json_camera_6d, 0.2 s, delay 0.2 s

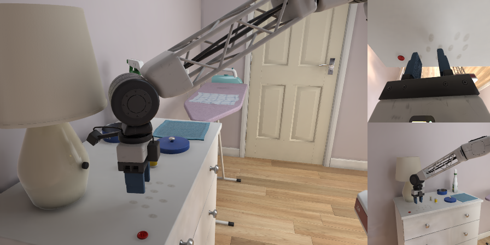R -99 130 604, 1 95 32, 10 -32 94, 37. Camera 376, -1 -95 -32
{"arm": {"position": [-0.099, 0.130, 0.604], "rotation": [-0.995, -0.024, 0.096, 0.098, -0.319, 0.943], "gripper": 0.037}}

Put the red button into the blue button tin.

{"arm": {"position": [-0.082, 0.173, 0.528], "rotation": [-0.995, -0.021, 0.096, 0.098, -0.315, 0.944], "gripper": 0.037}}
